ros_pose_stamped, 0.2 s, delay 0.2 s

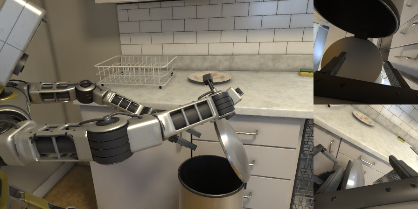R 683 -304 1008, 67 65 -36, 69 -35 63, 110. L 645 -205 841, 61 -68 -41, 73 68 -3, 93. Camera 129 -885 1322, 43 83 -36, 87 -48 -5
right_pose: {position: {x: 0.6830, y: -0.3041, z: 1.0080}, orientation: {x: -0.600, y: -0.568, z: -0.563, w: 0.005}}
right_gripper: {position: 0.1100}
left_pose: {position: {x: 0.6445, y: -0.2052, z: 0.8406}, orientation: {x: 0.327, y: 0.772, z: -0.228, w: 0.495}}
left_gripper: {position: 0.0930}

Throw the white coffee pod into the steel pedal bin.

right_pose: {position: {x: 0.6421, y: -0.2702, z: 0.9792}, orientation: {x: -0.562, y: -0.598, z: -0.568, w: -0.066}}
left_pose: {position: {x: 0.6693, y: -0.1326, z: 0.9062}, orientation: {x: 0.283, y: 0.809, z: -0.197, w: 0.477}}
left_gripper: {position: 0.1040}
